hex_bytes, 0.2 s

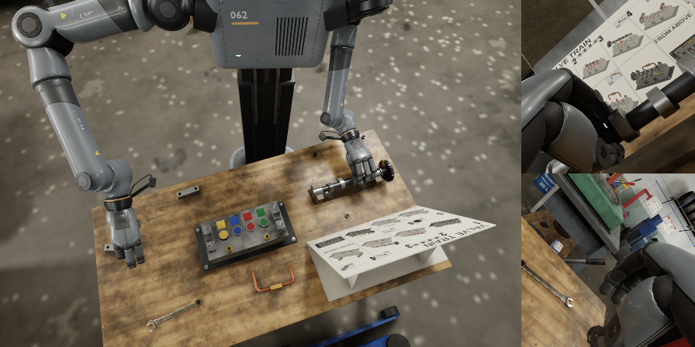R -340 832 164, -11 92 -38, 35 -32 -88, 38, tips 17 20 124, 26 74 124, 6 74 125, -13 40 67. L 340 970 443, 22 70 -67, -21 71 67, 16, tips 17 -30 123, 25 -60 125, 6 -66 124, -14 -66 121. Base. Camera 1819, 0 90 43, 100 0 0

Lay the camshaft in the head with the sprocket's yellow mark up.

8008008008008008009B38008008008008008008008008008008008008007A57A1800800800FC78087F17FB7FF80F7FA800816804800800800800800800
